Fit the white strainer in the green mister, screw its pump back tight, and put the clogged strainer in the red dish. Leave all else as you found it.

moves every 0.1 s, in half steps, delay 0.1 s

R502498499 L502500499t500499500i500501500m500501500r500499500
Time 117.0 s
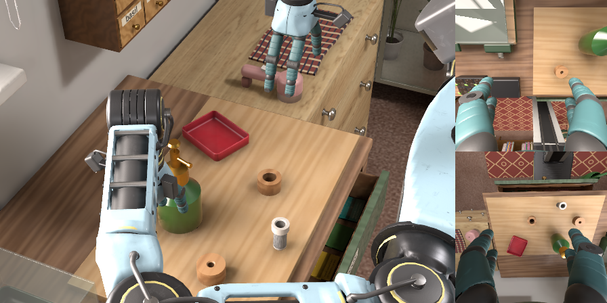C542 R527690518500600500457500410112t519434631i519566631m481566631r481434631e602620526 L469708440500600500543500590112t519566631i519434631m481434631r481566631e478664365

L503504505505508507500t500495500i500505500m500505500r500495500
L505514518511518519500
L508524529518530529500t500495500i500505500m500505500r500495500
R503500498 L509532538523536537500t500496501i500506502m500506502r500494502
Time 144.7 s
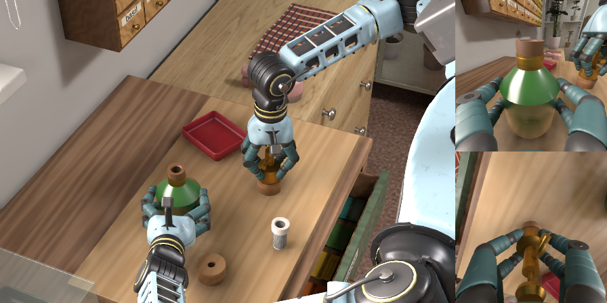C542 R518752522500600500400500493020t519482629i519518630m481517629r481483630e586677548 L474752499509516598600500490076t519544631i519452631m481453631r481545631e485703382

Ri502460473m502461473r502539474
Ri502460473m502461473r502539474
Ri502460473m502461473r502539474
Ri502460473m502461473r502539474
R502498499t498526486i502460473m502461473r502539474
Ri502460473m502461473r502539474
Ri502460473m502461473r502539474
Ri502460473m502461473r502539474
Ri502460473m502461473r502539474
Ri502460473m502461473r502539474
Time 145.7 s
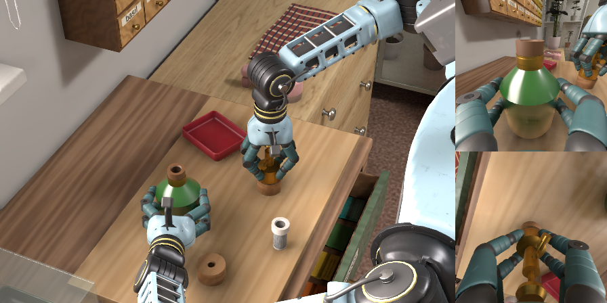C542 R518752522500600500400500493021t519482629i519519630m481518630r481482630e586677548 L474752499509516598600500490076t519544631i519452631m481453631r481545631e485703382

Ri502460473m502461473r502539474
Rt499526487i502460473m502461473r503539474
Ri502460473m502461473r503539474
Ri502460473m502461473r503539474
Ri502460473m502461473r503539474
Ri503460473m502461473r503539474
Rt499522490i502466480m502467480r502533481 Lt500464493m500554484
Rt499509497i501486495m501486495r501514495
Rt500499500i500501500m500501500r500499500
Rt500497500i500503500m500503500r500497500
Rt500495500i500504500m500504500r500496500
Rt500484500i500515500m500516500r500483500
Rt499481501i500518501m500520501r500480501
Rt499487501m500516500r500484500
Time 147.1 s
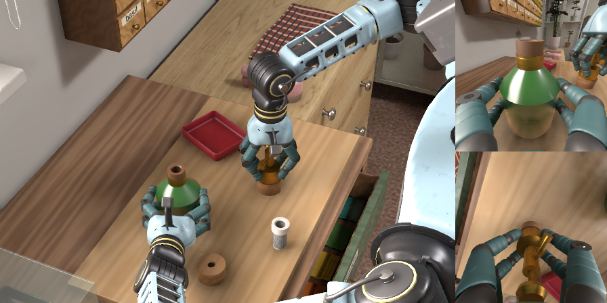C542 R518752522500600500400500493040t519472630i519527630m481526630r481473630e586677548 L474752499509516598600500490076t519544631i519452631m481453631r481545631e485703382

Rt499495501i500506501m500507501r500493501
Ri500501500r500499500
Rm500499501
Rt500501500i500499500m500499500r500501500
hold
R501488497
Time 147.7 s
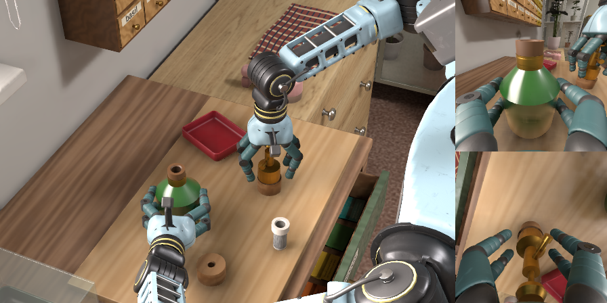C542 R518752522500600500400500493057t518463631i519537631m481537631r481463631e586677548 L474752499509516598600500490076t519544631i519452631m481453631r481545631e485703382

R502476499
R502450499
R502424496
R498400497
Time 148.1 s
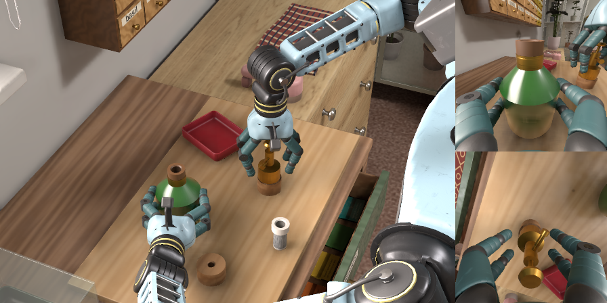C542 R518746522500600500400500493057t518463631i519537631m481536631r481463631e588675548 L474752499509516598600500490076t519544631i519452631m481453631r481545631e485703382

R490388492500502500500
R464396483500506500500
R435414472500512500500
R406440462500516500500
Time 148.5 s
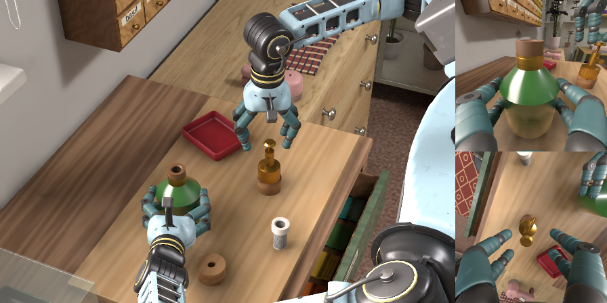C542 R513729520500600500400500496057t518463631i519537631m481536631r481463631e584670548 L475752499509516598600500490076t519544631i519452631m481453631r481545631e485703382

R389462455500518500500e382480462
R380476452500518500500
R377486448500518500500
R378494450501518502500
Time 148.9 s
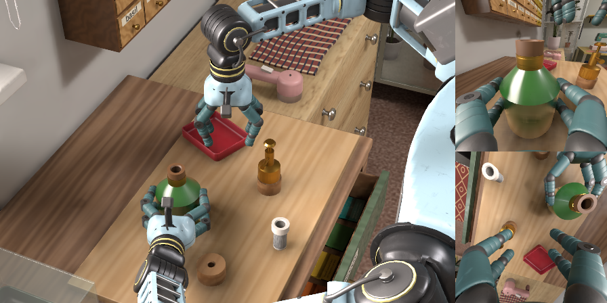C542 R493724513501600500400501506057t518463631i519537631m481536631r481463631e564668540 L474752499509516598600500491076t519544631i519452631m481453631r481545631e486703382

R384504451501516502500
R408524461499512503500
R438542473499508503500
R467552487
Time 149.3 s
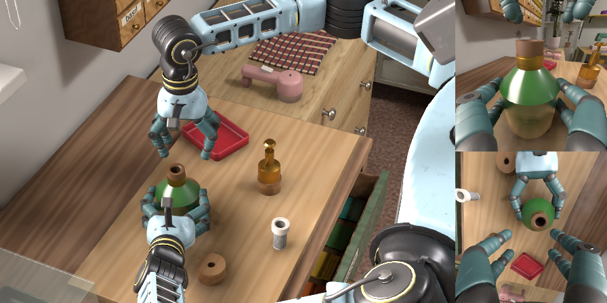C542 R477726506501600499401502514057t518463631i519537631m481536631r481463631e549669530 L474752499509516598600500490076t519544631i519452631m481453631r481545631e485703382

R487550495
R496536498
R502520499
hold
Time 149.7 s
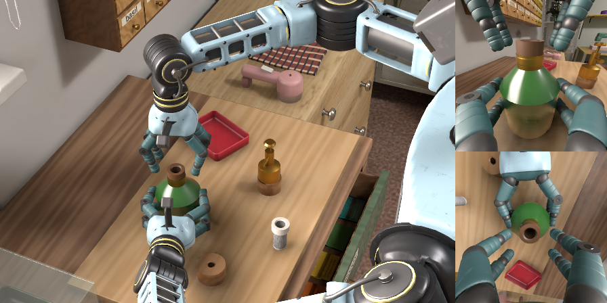C542 R475733506501600500401501515057t518463631i519537631m481536631r481463631e548672528 L474752499509516598600500490076t519544631i519452631m481453631r481545631e485703382

hold
hold
R502498499t500505500i500495500m500495500r500505500
hold
Rt500505500i500495500m500495500r500505500
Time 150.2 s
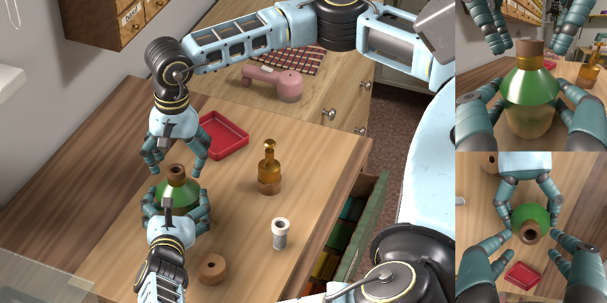C542 R475733506500600500401500515053t518466631i519535631m481535631r481465631e548672528 L474752499509516598600500490076t519544631i519452631m481453631r481545631e486703382

Rt500505500i500495500m500495500r500505500
Rt500505500i500495500m500495500r500505500
Rt500505500i500495500m500495500r500505500
Rt500505500i500495500m500495500r500505500
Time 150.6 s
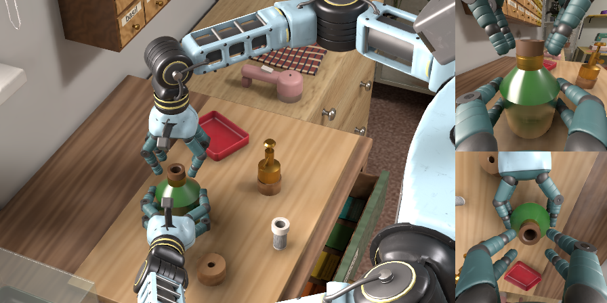C542 R475733506500600500401500515043t518471631i519530631m481530631r481469631e548672528 L474752499509516598600500490076t519544631i519452631m481453631r481545631e486703382

Rt500505500i500495500m500495500r500505500
Rt500505500i500495500m500495500r500505500
Rt500502500i500494500m500495500r500505500
Rt500499500i500495500m500495500r500505500
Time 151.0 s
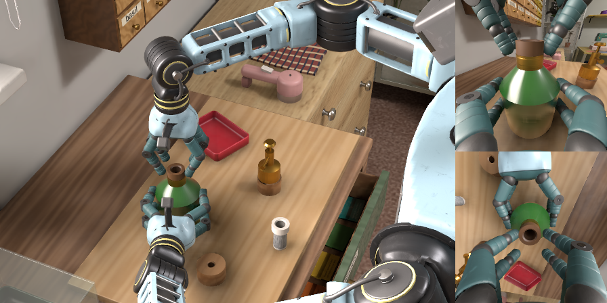C542 R475733506500600500401500515032t518476631i519524631m481524631r481476631e548672528 L474752499509516598600500490076t519544631i519452631m481453631r481545631e485703382

Ri500495500m500495500r500505500
Ri500499500m500495500r500505500
Rm500495500r500505500
Rm500495500r500505500
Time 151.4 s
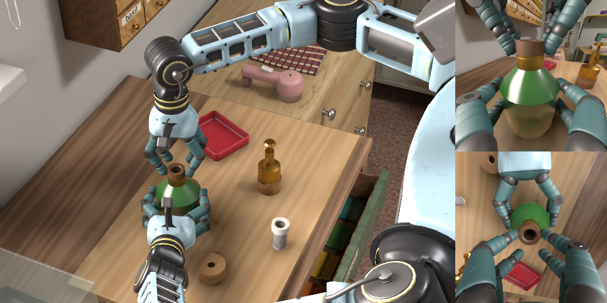C542 R475733506500600500401500515030t518475631i519521632m481519631r481481631e548672528 L474752499509516598600500490076t519544631i519452631m481453631r481545631e485703382

Rm500495500r500505500
Rm500495500r500505500
Rm500495500r500505500
Rm500495500r500505500
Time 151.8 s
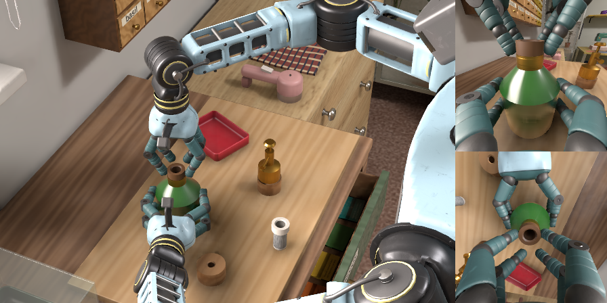C542 R475733506500600500401500515031t518475631i519522632m481513631r481486631e548672528 L474752499509516598600500490076t519544631i519452631m481453631r481545631e485703382

Rm500495500r500505500
Rm500495500r500505500
Rm500495500r500505500
Ri500498499m500497500r500503500
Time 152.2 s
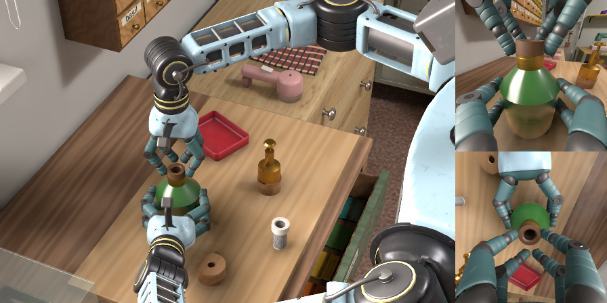C542 R475733506500600500401500515031t518475631i519522632m481508631r481492631e548672528 L474752499509516598600500490076t519544631i519452631m481453631r481545631e485703382

Rt500512497i500481493m500485492r500515492
Rt500524490i500465481m500469478r500531478
Rt500533483i500454468m500460463r500540463
Rt500531484m500461465r500539465
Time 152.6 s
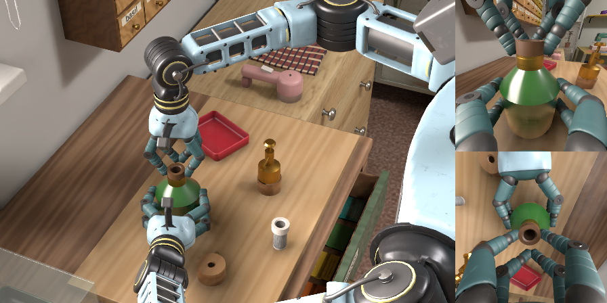C542 R475734506500600500401500515025t518478630i519519631m481505630r481495630e548672528 L474752499509516598600500490076t519544631i519452631m481453631r481545631e485703382

Rm500461465
Ri500455468
Rt501530485
hold
R502486499
R502474499
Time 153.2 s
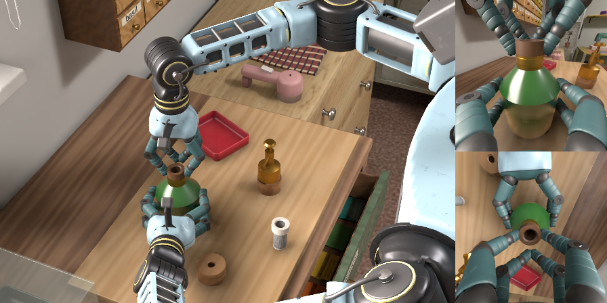C542 R475734506500600500401500514024t519478630i519519631m481504630r481495630e548672528 L474752499510516598600500490076t519544631i519452631m481453631r481545631e485702382

R502460499
R503452498
R503448498
R503444498
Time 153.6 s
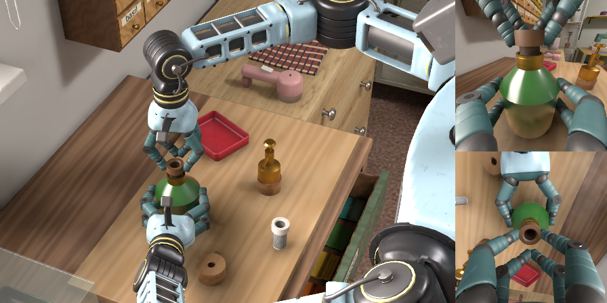C542 R475729506500600500401500515024t519479630i519519631m481504630r481495630e548670528 L474751499510515598600500490076t519544631i519452631m481453631r481545631e485702381

R503430498
R502420499
R506420508
R512432521500502500500
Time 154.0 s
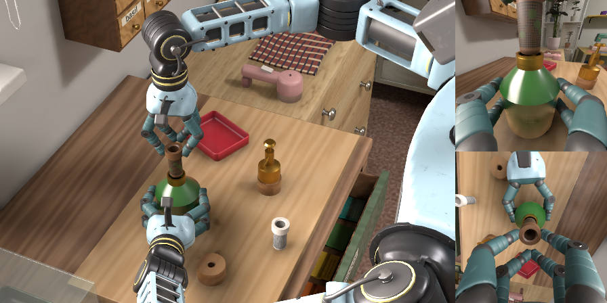C542 R474719506500600500401500515024t519479630i519519631m481504630r481495630e548666528 L474752499509516598600500490076t519544631i519452631m481453631r481545631e485703381

R523460552500510500500
R534488581500520500500
R541514605500528500500
R546528616500532500500
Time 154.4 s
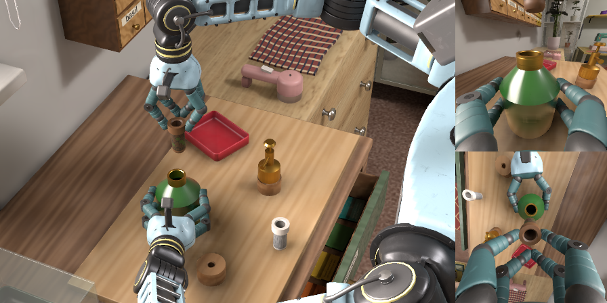C542 R478711515500600500402500521024t519479630i519519631m481504630r481495630e554664533 L474752499509516598600500490076t519544631i519452631m481453631r481545631e485703382

R547536618502532499500
R548538620502534499500
R547540618502534499500
R547540618500534500500e539516524
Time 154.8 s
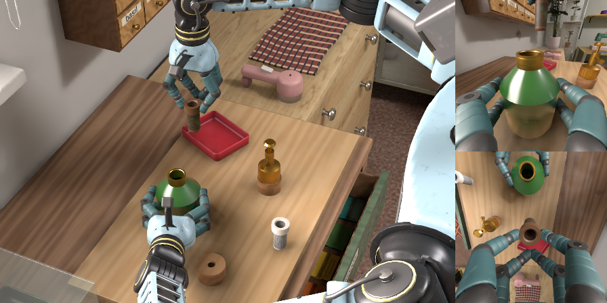C542 R485717535500600500408500539024t519479630i519519631m481504630r481495630e563667540 L474752499509516598600500490076t519544631i519452631m481453631r481545631e485703382

R545548615500534500500e532518519
R543560609502534499500e526524514
R537578589502532499500e516530509
R528590566503528501500e508532504
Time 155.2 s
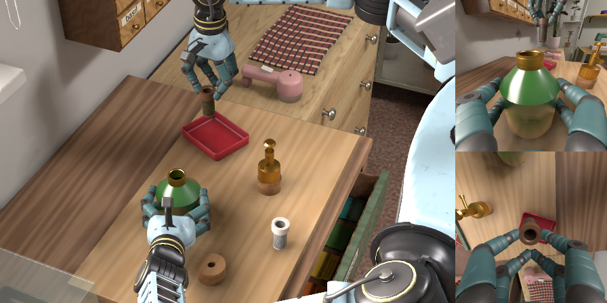C542 R492726554500600499418501557024t519479630i519519631m481504630r481495630e569670543 L474752499509516598600500490076t519544631i519452631m481453631r481545631e485703382

R517586539
R510570518501510502500t499529486i501455467
R505542504
R503520498
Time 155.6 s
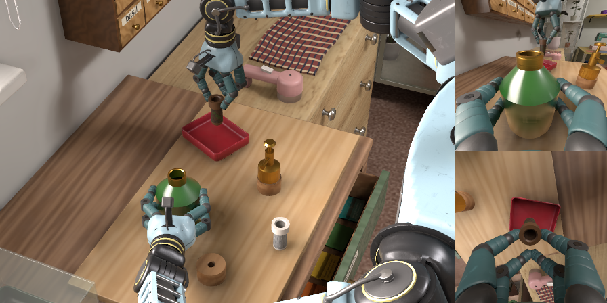C542 R495740561500600500424500565024t519479630i519519631m481504630r481495630e569675543 L474752499509516598600500490076t519544631i519452631m481453631r481545631e485703381

hold
hold
hold
R501512497
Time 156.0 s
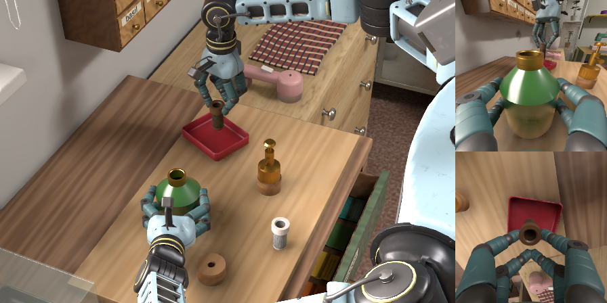C542 R495742561500600500424500565024t518479630i519519631m481504630r481495630e569675543 L474752499509516598600500490076t519544631i519452631m481453631r481545631e485703381

R499524498499500503500
R501536497
R501540497501500504500
R502534499
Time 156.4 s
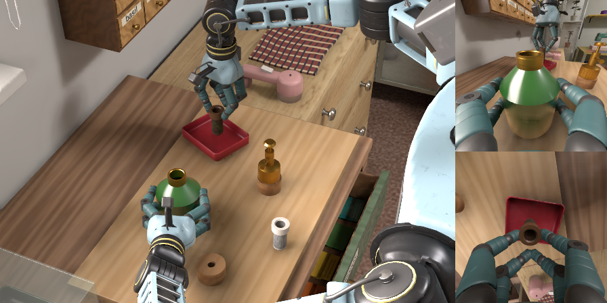C542 R495747562498600499424499565024t518479630i519519631m481504630r481495630e569677543 L474752499509516598600500490076t519544631i519452631m481453631r481545631e485703381

R503526498
R503514498
R502506496
hold
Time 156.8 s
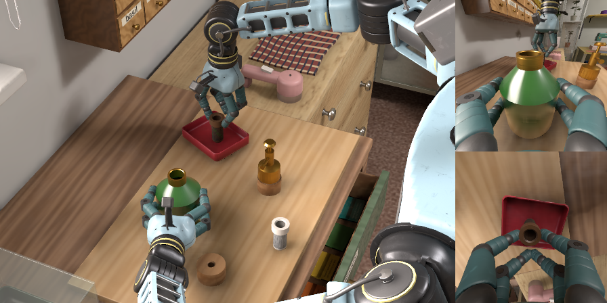C542 R495750562497600500424498565024t518479630i519519631m481504630r481495630e569679543 L474752499509516598600500490076t519544631i519452631m481453631r481545631e485703381

hold
hold
R501492497
hold
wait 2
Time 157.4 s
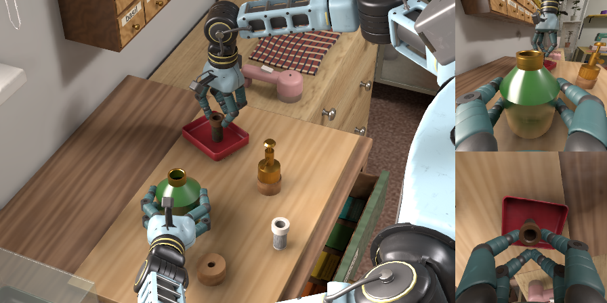C542 R495750562497600500424498565024t518479630i519519631m481504630r481495630e569679543 L474752499509516598600500490076t519544631i519452631m481453631r481545631e485703382

R503496498
hold
R502504496t500516495i500473488m500478486r500522486
Rt500501500i500501500m500501500r500499500
Rt500498500i500502500m500504500r500496500
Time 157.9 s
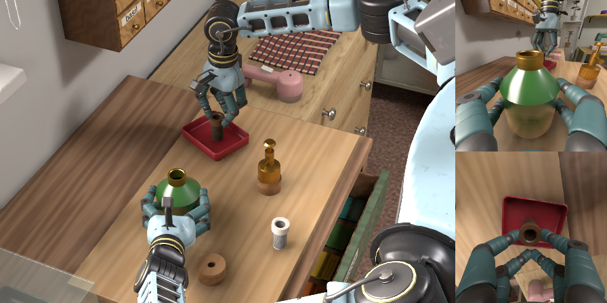C542 R495750562498600500424498565026t518478630i519520631m481505630r481495630e569679543 L474752499509516598600500490076t519544631i519452631m481453631r481545631e485703381

Rt500496500i500504500m500507500r500494500
Rt500489500i500509500m500518500r500482500
Rt501483501i500514500m500525501r500475501
R502498499t501489501i500510500
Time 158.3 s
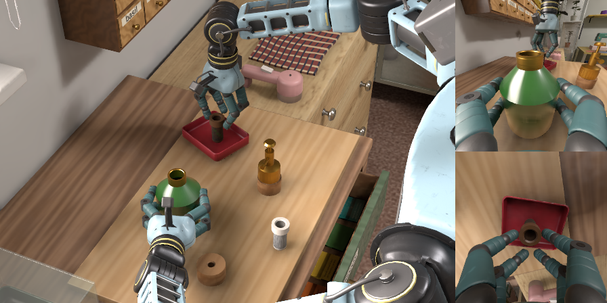C542 R495750562498600500424498565044t518468630i519528631m481520631r481480631e569679543 L474752499509516598600500490076t519544631i519452631m481453631r481545631e485703381

Rt501498500i500504500
Rt500505500
Rr500498500
Rm500501500
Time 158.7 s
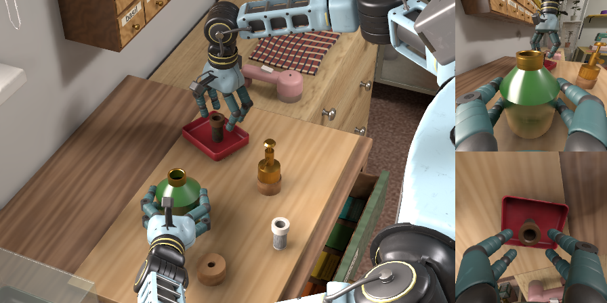C542 R495750562498600500424498565050t519466631i519533631m481532631r481468631e569679543 L474752499509516598600500490076t519544631i519452631m481453631r481545631e485703381

hold
Rm500499500
hold
R502492496
R502484496
R502464496
R501438494
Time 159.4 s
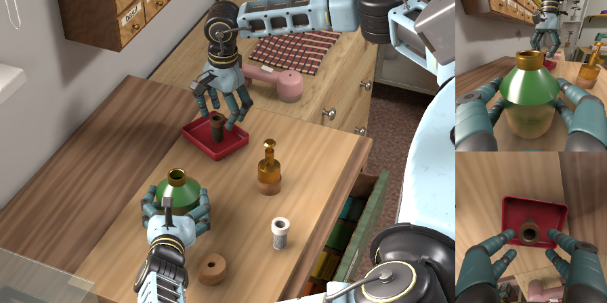C542 R495749562497600500424498565048t518468631i519532631m481532631r481467631e570678543 L474752499509516598600500490076t519544631i519452631m481453631r481545631e485703381

R506414484500498500500
R513400462500494500500
R524406435500490500500
R535428406499488498500
